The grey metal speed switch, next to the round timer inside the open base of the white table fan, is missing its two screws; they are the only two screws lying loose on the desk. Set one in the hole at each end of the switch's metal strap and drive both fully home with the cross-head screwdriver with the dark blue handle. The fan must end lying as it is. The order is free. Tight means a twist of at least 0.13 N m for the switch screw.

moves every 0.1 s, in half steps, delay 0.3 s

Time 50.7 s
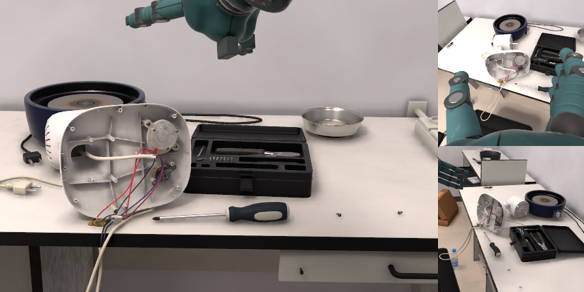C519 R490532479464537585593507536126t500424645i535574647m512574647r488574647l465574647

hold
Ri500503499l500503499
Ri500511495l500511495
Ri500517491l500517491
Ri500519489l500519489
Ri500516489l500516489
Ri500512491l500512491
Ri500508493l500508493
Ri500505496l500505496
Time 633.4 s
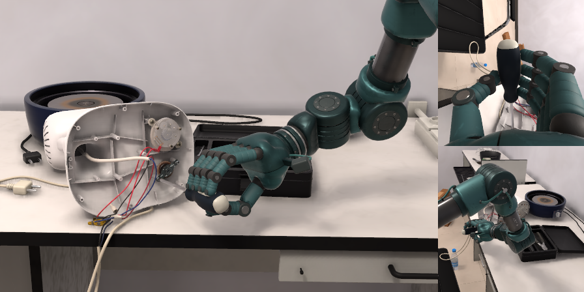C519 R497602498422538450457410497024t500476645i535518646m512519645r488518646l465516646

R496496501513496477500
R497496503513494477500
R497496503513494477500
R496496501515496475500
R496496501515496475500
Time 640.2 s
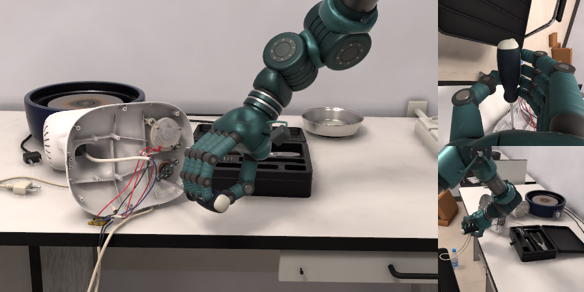C519 R496601497444570455431431478024t500476645i535518646m512519646r488518646l465516646

R504506501483506531500
R504506501483508533500
R502504501483508533500
R502506501483506531500
R501506502484506529500
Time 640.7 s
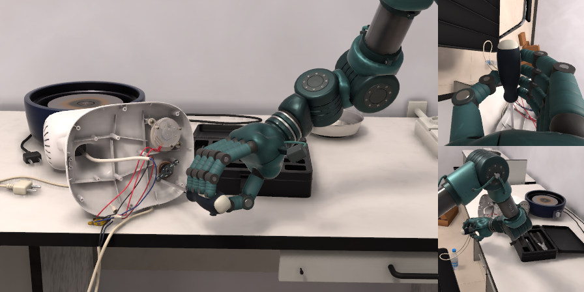C519 R497602497424541450455411495024t500476645i535518646m512519646r488518646l465516646

R502504501489504518500
R502500501496502507500
hold
hold
hold
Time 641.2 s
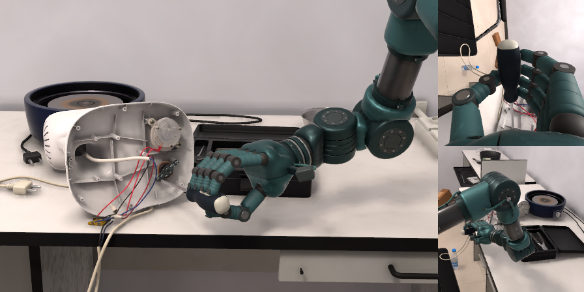C519 R497602498417524450470405505024t500476645i535518646m512519646r488518646l465516646

R498500501
hold
R499500502
R499500502
hold
R499500502
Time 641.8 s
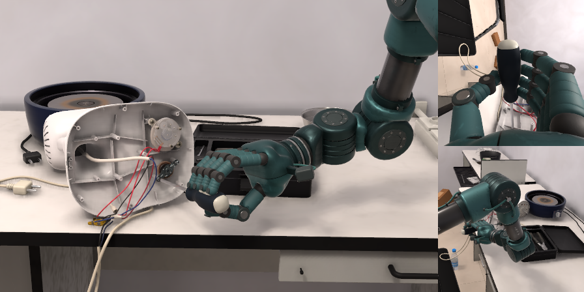C519 R497602498417524450470405505024t500476645i535518646m512519646r488518646l465516646

hold
hold
hold
hold
R499500502
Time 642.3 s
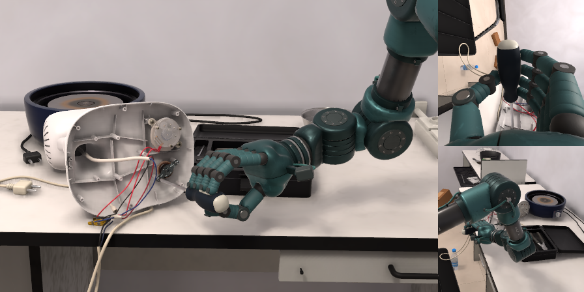C519 R497602498417524450470405505024t500476645i535518646m512519646r488518646l465516646

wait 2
R498500501503498497500
R498500501505498491500
R499498502508498488500
R499498504508498488500
R497498503508498488500
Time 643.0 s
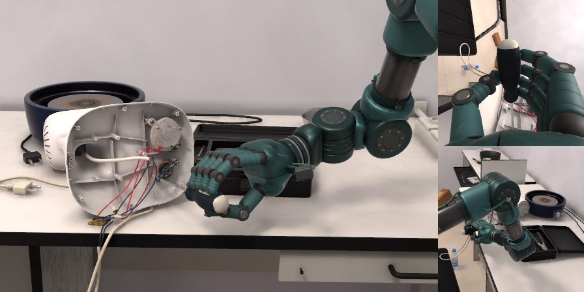C519 R497602498418527449467406503024t500476645i535518646m512519645r488518646l465516646

R498498501509498484500
R497496503512496480500
R497494503512494478500
R497496503513496477500
R498496501513496477500
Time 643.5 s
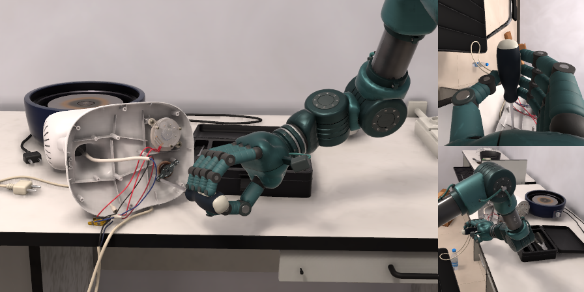C519 R497602498423540450456411496024t500476645i535518646m512519645r488518646l465516646

R498496501513496477500
R498496501513494477500
R496496501515494477500
R496496501515496475500
R498496501513496475500
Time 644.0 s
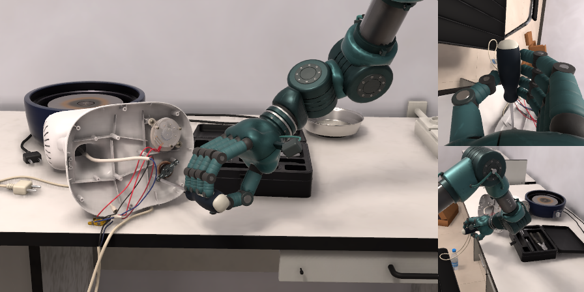C519 R496601498435559452439422485024t500476645i535518646m512519645r488517646l465516646

R498496501513496477500
R496498501513494477500
R496496501515496477500
R496496501515496477500
R496496501513496477500
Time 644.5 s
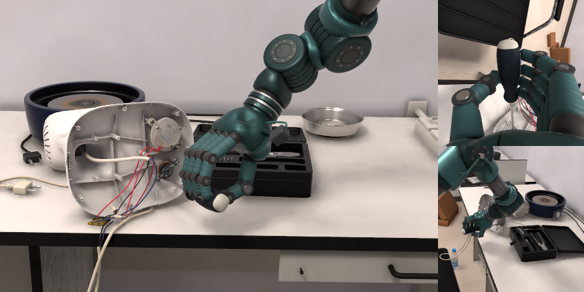C519 R496601498453578458425440473024t500476645i535518646m512519645r488517646l465516646

R496498501513494475500
R496496501515494475500
R496496501515496477500
R496498501513496477500
R494498500513496477500
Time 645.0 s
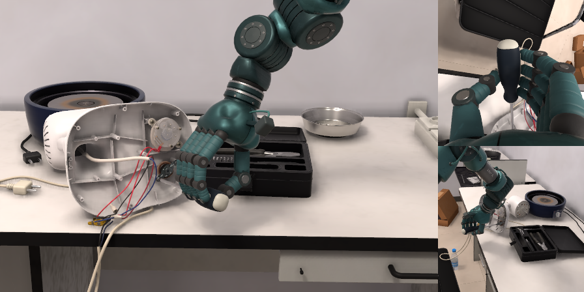C519 R495601498472590466416460464024t500476645i535518646m512519645r488517646l465516646

R494498500515496477500
R494498500515494477500
R496498501513494475500
R496498501513496475500
R494500500515496477500
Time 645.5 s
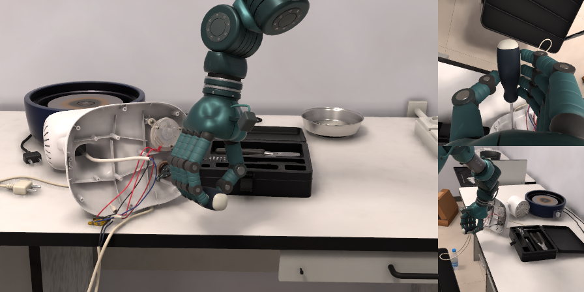C519 R495601498490596474412479457024t500476645i535518646m512519645r488517646l465516646

R494500500515496477500
R494500500513494477500
R494500500513494477500
R494500500515496477500
R494500500515496475500
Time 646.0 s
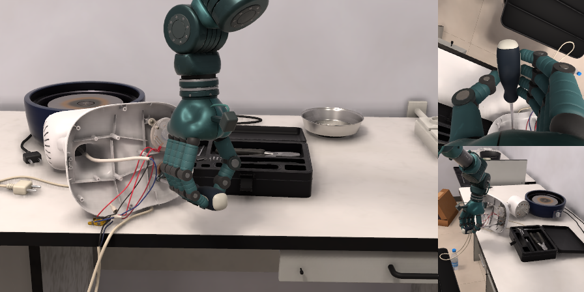C519 R494600497510598485412502453024t500476645i535518646m512519645r488517646l465516646

R496500501515494475500
R494500500515494477500
R494500498512496478500
R496500499508498486500
R498500501504498493500
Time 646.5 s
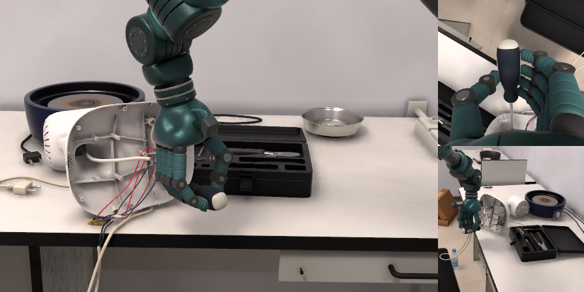C519 R494601497532595498417527450024t500476645i535518646m512519645r488517646l465516646

R499500502
hold
hold
hold
hold
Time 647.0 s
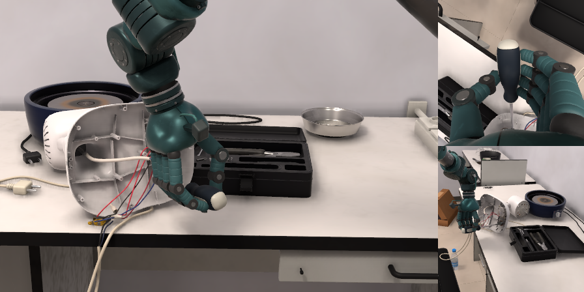C519 R494601497536593500419532450024t500476645i535518646m512519645r488517646l465516646

R500500500
R501498498
R501498498
R503498497
R504500495
R502498492
R502498494
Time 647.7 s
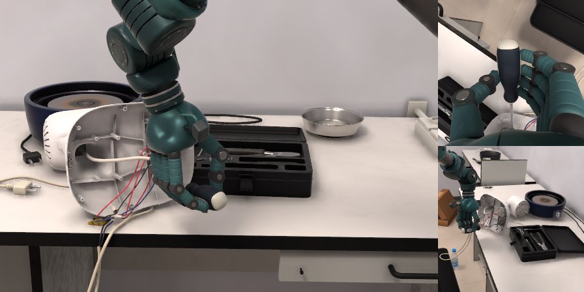C519 R494600497537593500419532450024t500476645i535518646m512519646r488518646l465516646

hold
hold
hold
R501500496
R504498493499500502500
R506494493
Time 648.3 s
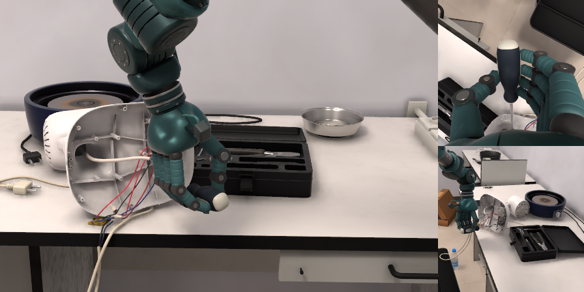C519 R494600495537593500419532450024t500476645i535518646m512519646r488518646l465516646

R509492498497502503500
R512490501
R517486505
R519484507499500502500
R520482510499500504500
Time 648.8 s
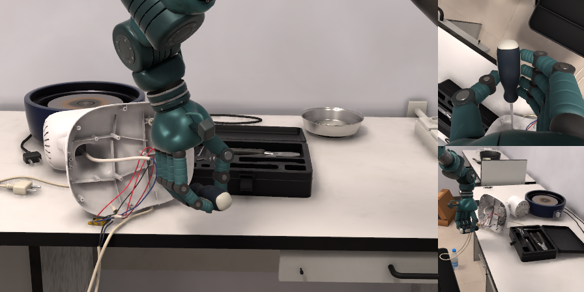C519 R496599495535594499418530451024t500476645i535518646m512519646r488518646l465516646

R518482509
R518484509499500502500
R514488510498500501500
R512488510497502503500
R506492508499502504500
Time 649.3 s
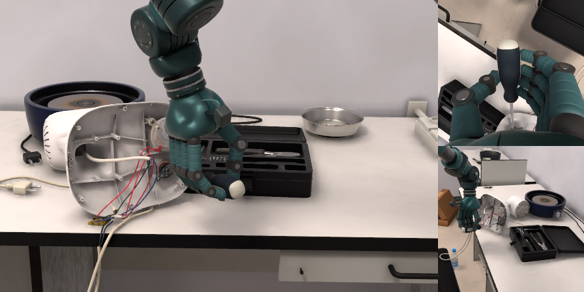C519 R501595497533594498418528450024t500476645i535518646m512519646r488518646l465516646

R503496505
R500500506499500502500
R498500508
R498500506499500502500
hold
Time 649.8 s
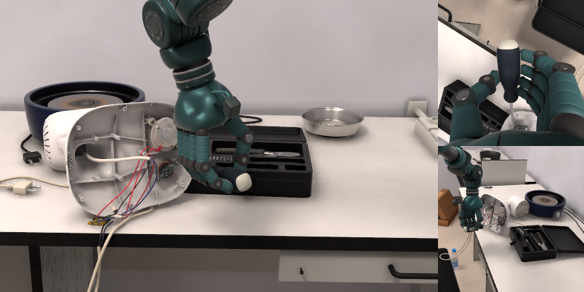C519 R503593499531595497417525451024t500476645i535518646m512519646r488518646l465516646

hold
hold
R499500502
R497502503
Rt500529487i500489496m500489497
R499500502
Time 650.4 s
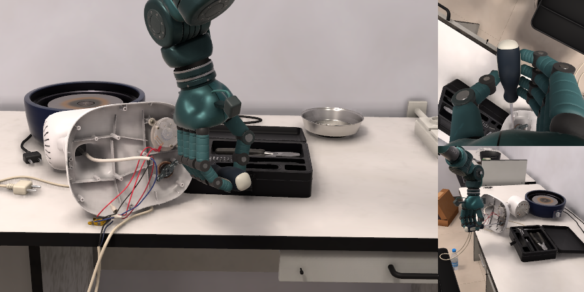C519 R502593499530595497417524451024t500476645i535518646m512519646r488518646l465516646

R499498502
hold
R499500502
hold
hold
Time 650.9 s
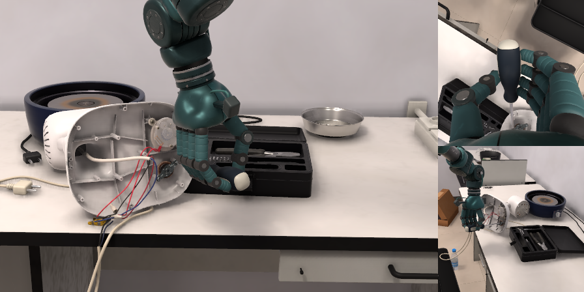C519 R502594500530595496417524451024t500477645i535519646m512520646r488518646l465516646

hold
R498500499
R498500501
hold
R499500502499500502500
R499500502496500505500
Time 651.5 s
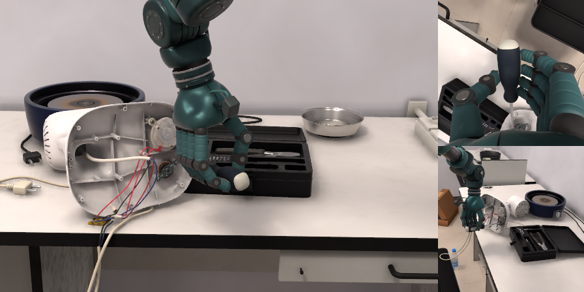C519 R502594500530595496417524451024t500477645i535519646m512520646r488518646l465516646

R501498502495502509500
R501498502495502511500
R501500502492502514500
R501500504491504516500
R503498505491504516500
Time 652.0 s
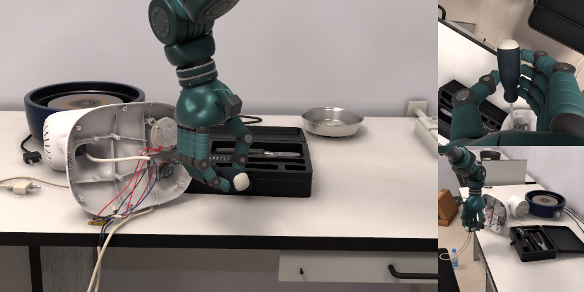C519 R502594500525597493415519451024t500477645i535519646m512520646r488518646l465516646

R501498502491502516500
R501498502492502514500
R501500502492504512500
R503500503492502514500
R501500502494502515500
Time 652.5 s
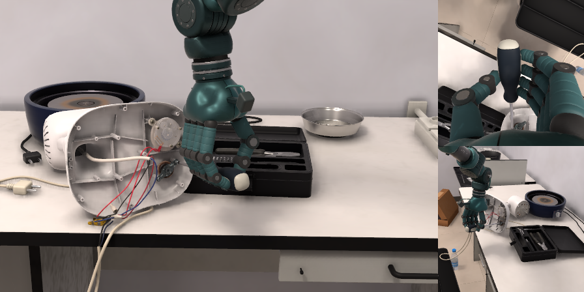C519 R502594501511598485412502453024t500477645i535519646m512520646r488518646l465516646

R501500502494502513500
R501500502492504512500
R501500504492504512500
R501500502492502512500
R501500502494502515500
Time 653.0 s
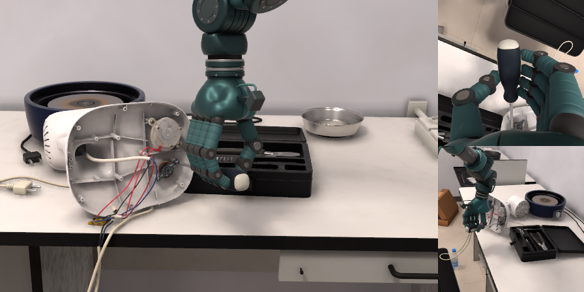C519 R503594501500598480411491455024t500477645i535519646m512520646r488518646l465516646

R503500503494502515500
R503500503492502512500
R501500502492504514500
R501500502491504516500
R503502503491504518500
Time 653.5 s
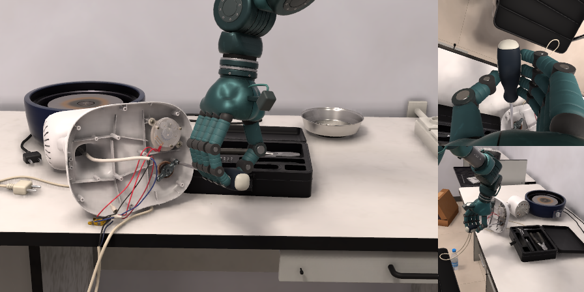C519 R503594501489596474412478458024t500477645i535519646m512520646r488518646l465516646

R503502503491502518500
R503502503491504516500
R501500502489504516500
R501500502489504518500
R503502503491504518500
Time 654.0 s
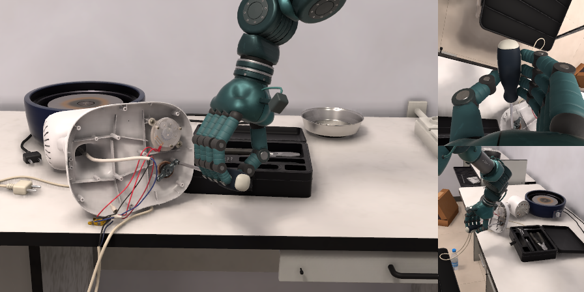C519 R503594501474591467415462463024t500477645i535519646m512520646r488518646l465516646

R503502503491504518500
R503502503491502516500
R501502502492502514500
R499500502495502511500
R499500502
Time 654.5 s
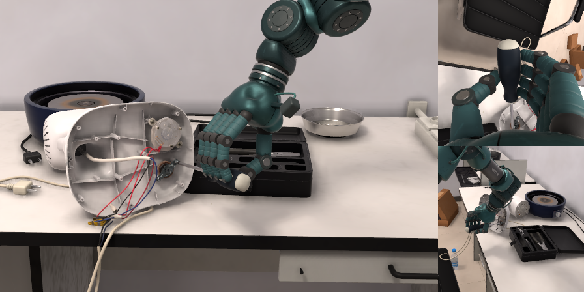C519 R504594501460583461421447469024t500477645i535519646m512520646r488518646l465516646

hold
hold
hold
R501500502496502505500
R501500502493502510500
R501502502492502514500
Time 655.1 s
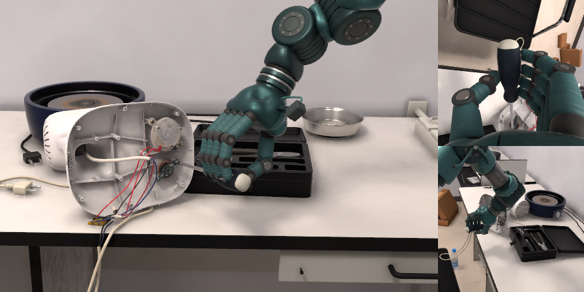C519 R504594501455580459423442471024t500477645i535519646m512520646r488518646l465516646

R501504502491504516500
R501504502491504518500m500488496r500490497
R503502503490504520500
R503502503488504522500
R501504502488504522500
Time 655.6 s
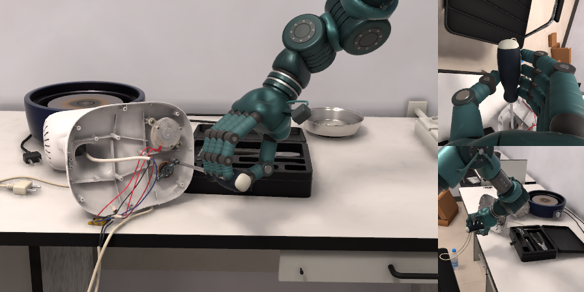C519 R504594501446572456429433477024t500477645i535519646m512520646r488518646l465516646

R501504502488504522500
R501504502490506522500
R501504502490506522500
R501504502488504522500
R503504503488504522500
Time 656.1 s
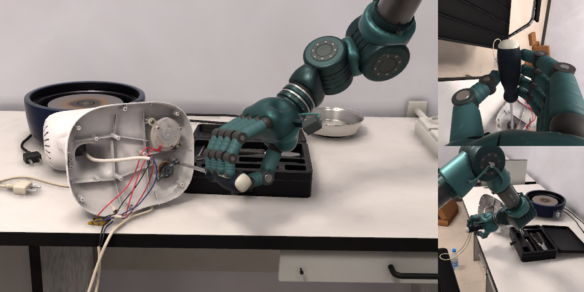C519 R505595502433556451442419487024t500477645i535519646m512520646r488518646l465516646

R501506502488504522500
R501506502488504522500
R499504502490504522500
R499504502491504518500
R501504502492504514500
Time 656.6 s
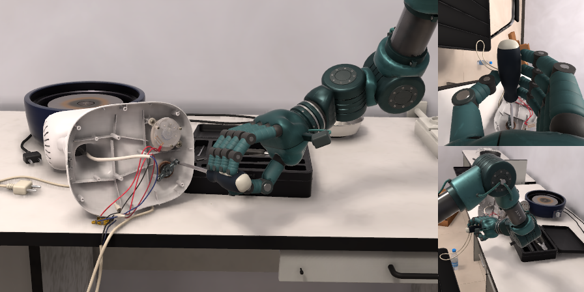C519 R505595502422537449458409498024t500477645i535519646m512520646r488518646l465516646

R499502502495502509500
hold
hold
hold
hold
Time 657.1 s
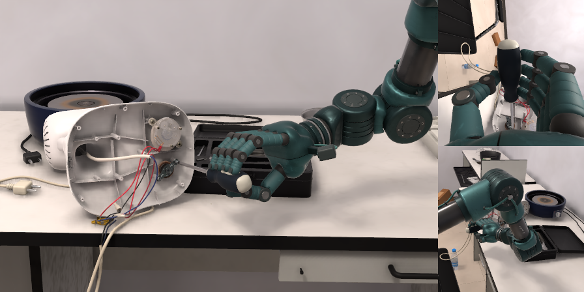C519 R505595502417524450470405505024t500477645i535519646m512520646r488518646l465516646

hold
R500500500
R501500496
hold
R501500496501500498500
R499498498508498488500
R499494498515494477500
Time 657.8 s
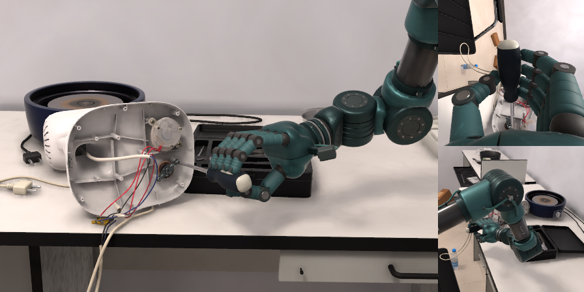C519 R505595501417524450470405505024t500477645i535519646m512520646r488518646l465516646

R498492499517492469500
R498494499517494467500
R496494499517494467500
R496494499517494467500
R496494499519494468500
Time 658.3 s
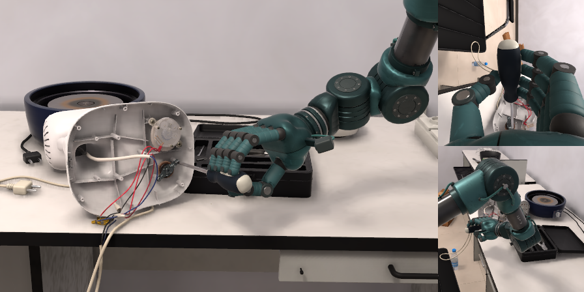C519 R505595501426545450452413493024t500477645i535519646m512520646r488518646l465516646

R496494499519492468500
R496494499517492469500
R496496499517494469500
R496496499517494467500
R496496499519494468500
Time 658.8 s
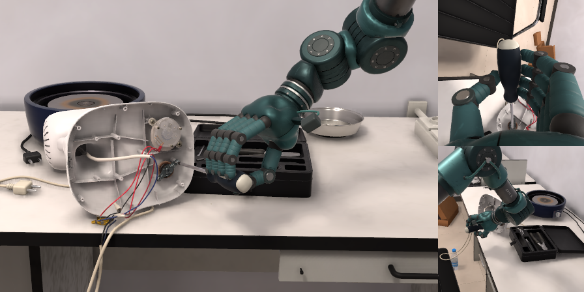C519 R505594501445570455431431477024t500477645i535519646m512520646r488518646l465516646

R494496498519494468500
R495496496517494467500
R495496496517492467500
R494496498517492469500
R494496498519494470500
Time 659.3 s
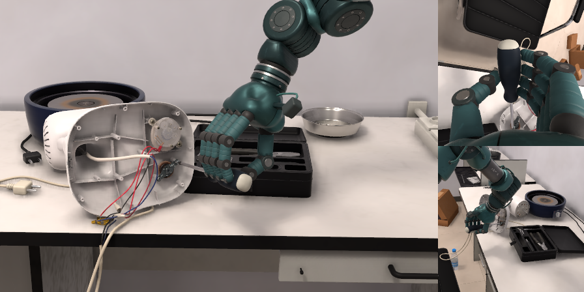C519 R504594501467587464417455466024t500477645i535519646m512520646r488518646l465516646

R495498496519494468500
R493500496519492468500
R492500498517492467500
R494500498517494467500
R495500496517494469500
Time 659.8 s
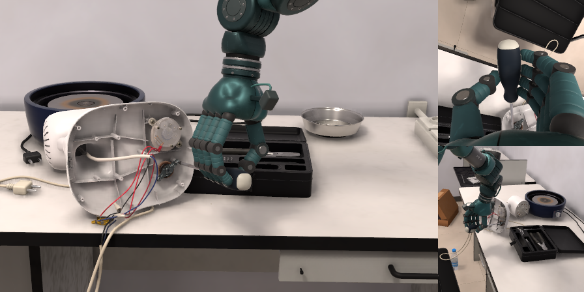C519 R503594500496597477411486456024t500477645i535519646m512520646r488518646l465516646

R493500496519492470500
R495502496517494469500
R497502497512496480500
hold
hold
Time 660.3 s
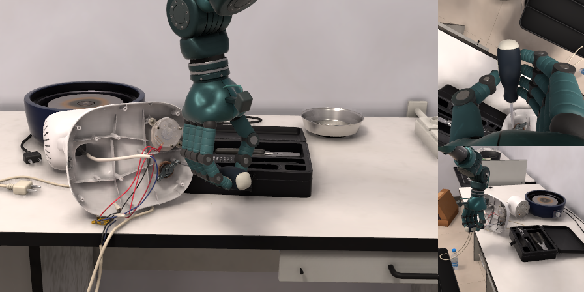C519 R503593500526596494415520451024t500477644i535519646m512520646r488518646l465516646

R498502499501500498500
hold
R500500500
hold
R499498502
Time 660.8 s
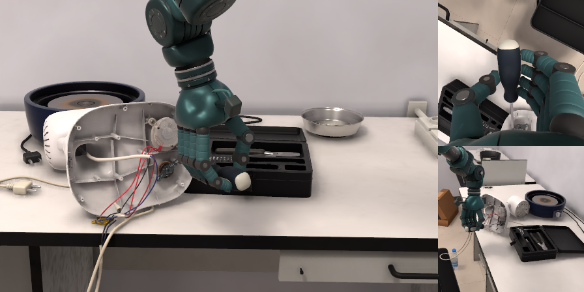C519 R502594500530595496416524451024t500477644i535519646m512520646r488518646l465516646

hold
R499500502
R499500502
R499500504
hold
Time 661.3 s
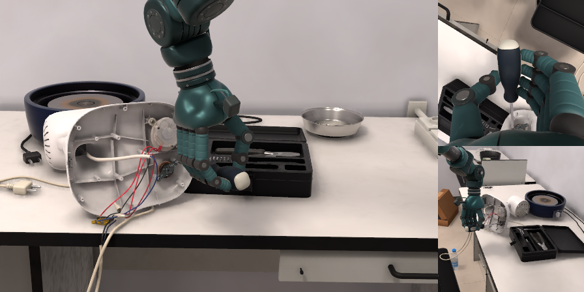C519 R502594500530595496416524451024t500477644i535519646m512520646r488518646l465516646

hold
hold
R499500498
R499500496
Ri500489497m500487496r500489496
R500500500
